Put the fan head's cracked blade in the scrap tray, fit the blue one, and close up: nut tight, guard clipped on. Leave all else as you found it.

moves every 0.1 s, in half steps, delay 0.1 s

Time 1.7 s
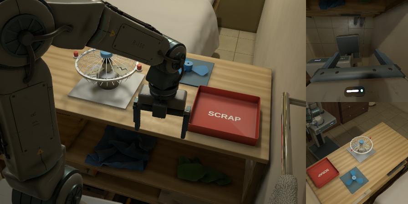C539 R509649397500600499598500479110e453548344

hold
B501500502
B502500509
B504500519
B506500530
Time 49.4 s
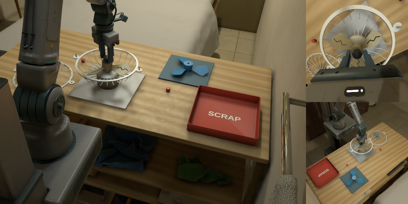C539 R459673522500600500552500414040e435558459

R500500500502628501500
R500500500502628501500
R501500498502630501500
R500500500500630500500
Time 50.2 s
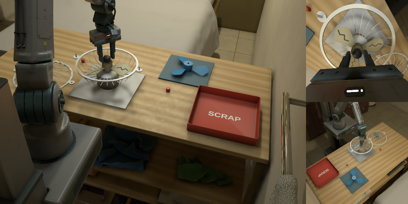C539 R459673522500600501410500456040e426559462

hold
R500500500500506500500
hold
R500500500500482500500
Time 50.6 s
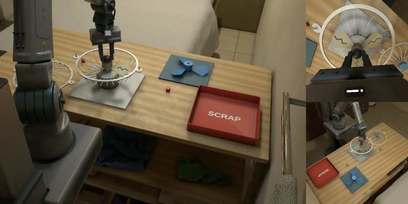C539 R459673522500600500406500467029e425559463

R500500500500448500500
R500500500500414500500
R500498500498388499500
R500498500498376499500
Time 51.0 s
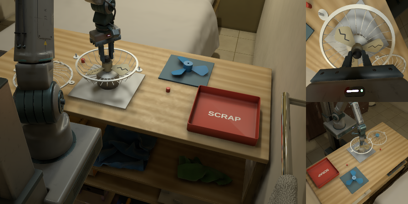C539 R459673522500600500426500432029e427559462

R502498501498372499500
R502498501500372500500
R502496501500370500500
R502496501498370499500
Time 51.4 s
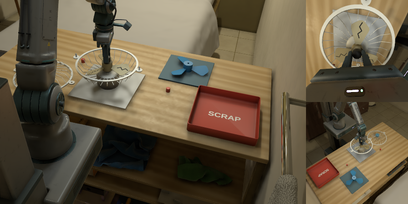C539 R459673522500600500517500401029e433558460

R502496501499372497500
R502496501499372497500
R502494501498370499500
R502494501498370499500
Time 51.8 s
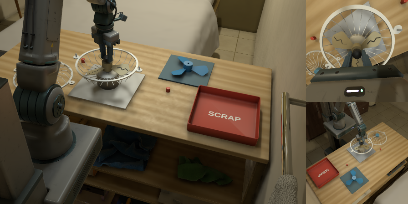C539 R459673522500600500581500441029e437558459

R502494501499372497500
R502494501501372498500
R502492501501370498500
R502492501499370497500
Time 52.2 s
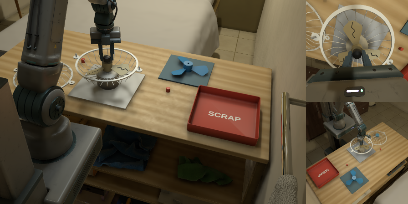C539 R459673522500600500597500525029e441558457

R502492501499372497500
R502492501501372498500
R502492501501370498500
R502490501501370498500
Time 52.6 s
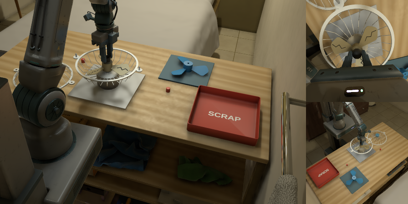C539 R459673522500600500531501595029e447558455

R502490501501372498500
R502492501501386498500
R502500501500412500500
R503500499500444500500
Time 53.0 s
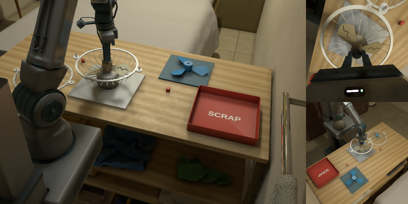C539 R459672523500600500456500590029e452558454

R503500499500474500500
hold
hold
R502478501
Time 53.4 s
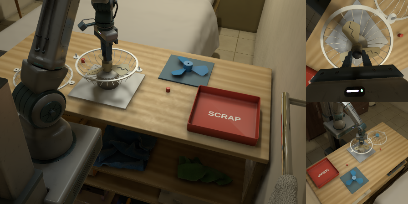C539 R459671522500600500445500584029e452559453

R501458506500506500500
R498448521501510498500
R494460542500512500500
R491484571500514500500
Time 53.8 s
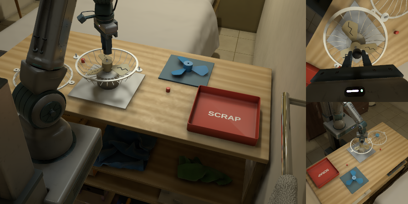C539 R459663526500600501450500586029e450558452

R491506593499518502500
R489524606500520500500
R490532609500520500500
R490540604501520498500
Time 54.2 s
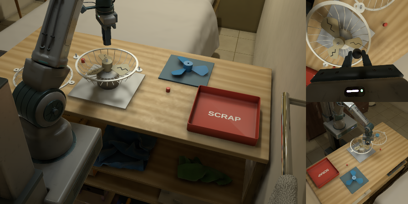C539 R457666546500600499461501592029e454567468

R490544601503520499500
R489552599503520499500
R490560594502520501500
R493574582500518500500
